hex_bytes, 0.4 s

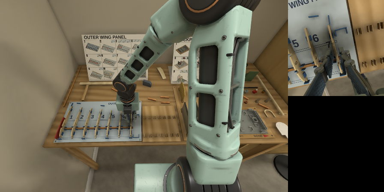R -68 624 344, 0 100 0, 100 0 3, 18. Base. Head -1 52. Camera 1536, 0 78 62, 100 0 0

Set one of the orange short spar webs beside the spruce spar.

9FA97A75F7FF812436DE9800800800800800
